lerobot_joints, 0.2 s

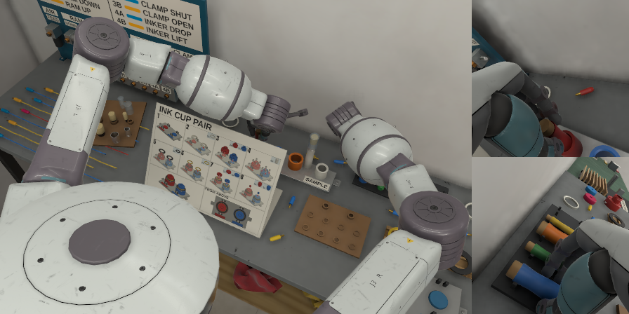R joints 113 19 -110 67 -114 94 -47, 889 -173 32, 5 -1 -100, 15 -99 2, 31, tips 21 33 153, 34 85 154, 9 83 154. L joints 129 32 -121 102 65 -86 130, 773 177 102, 3 -1 -100, -56 -83 -1, 18, tips 22 -38 153, 35 -76 156, 9 -75 154. Torso joints 466. Base. Camera 40 -209 1059, 51 33 -80, 55 -84 1
{"right_j1.pos": 112.7, "right_j2.pos": 19.3, "right_j3.pos": -109.9, "right_j4.pos": 66.7, "right_j5.pos": -113.8, "right_j6.pos": 93.8, "right_j7.pos": -46.8, "right_grip.pos": 26, "right_thumb_x.pos": 21.1, "right_thumb_y.pos": 32.5, "right_thumb_z.pos": 153.3, "right_index_x.pos": 33.8, "right_index_y.pos": 84.8, "right_index_z.pos": 154.3, "right_middle_x.pos": 9.1, "right_middle_y.pos": 83.2, "right_middle_z.pos": 153.9, "left_j1.pos": 128.8, "left_j2.pos": 32.2, "left_j3.pos": -121.4, "left_j4.pos": 101.7, "left_j5.pos": 65.2, "left_j6.pos": -85.6, "left_j7.pos": 129.7, "left_grip.pos": 15, "left_thumb_x.pos": 22.0, "left_thumb_y.pos": -37.5, "left_thumb_z.pos": 153.4, "left_index_x.pos": 34.7, "left_index_y.pos": -76.1, "left_index_z.pos": 155.5, "left_middle_x.pos": 9.1, "left_middle_y.pos": -75.1, "left_middle_z.pos": 154.5, "t1.pos": 466.2, "forward.pos": 0.0, "left.pos": 0.0, "turn_left.pos": 0.0}

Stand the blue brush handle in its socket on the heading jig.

{"right_j1.pos": 112.8, "right_j2.pos": 19.6, "right_j3.pos": -109.7, "right_j4.pos": 67.0, "right_j5.pos": -113.7, "right_j6.pos": 93.7, "right_j7.pos": -46.7, "right_grip.pos": 20, "right_thumb_x.pos": 21.1, "right_thumb_y.pos": 35.8, "right_thumb_z.pos": 153.3, "right_index_x.pos": 33.8, "right_index_y.pos": 80.8, "right_index_z.pos": 155.3, "right_middle_x.pos": 9.1, "right_middle_y.pos": 79.2, "right_middle_z.pos": 154.9, "left_j1.pos": 128.8, "left_j2.pos": 32.3, "left_j3.pos": -121.4, "left_j4.pos": 101.8, "left_j5.pos": 65.1, "left_j6.pos": -85.6, "left_j7.pos": 129.8, "left_grip.pos": 15, "left_thumb_x.pos": 22.3, "left_thumb_y.pos": -38.1, "left_thumb_z.pos": 153.0, "left_index_x.pos": 34.3, "left_index_y.pos": -75.5, "left_index_z.pos": 154.6, "left_middle_x.pos": 9.1, "left_middle_y.pos": -76.1, "left_middle_z.pos": 153.5, "t1.pos": 466.5, "forward.pos": 0.0, "left.pos": 0.0, "turn_left.pos": 0.0}
